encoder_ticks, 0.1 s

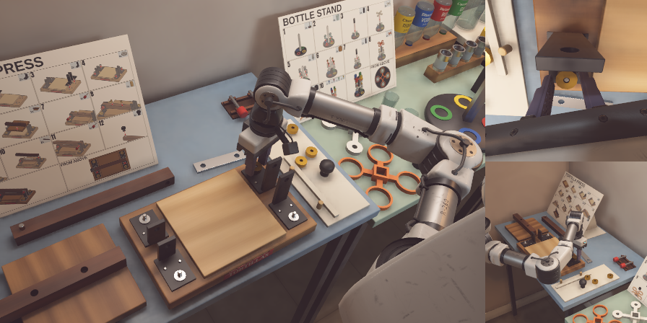R joints 64 89 -83 112 -88 96 -151, 696 -71 861, 0 0 -100, -32 95 0, 36. Torso joints 563. Base. Camera 145 398 1666, 53 -41 -74, -50 -86 12
2782,3063,1100,3318,1044,3145,325,36,563,0,0,2048

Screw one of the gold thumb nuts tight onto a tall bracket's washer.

2782,3064,1100,3318,1044,3145,326,21,563,0,0,2048
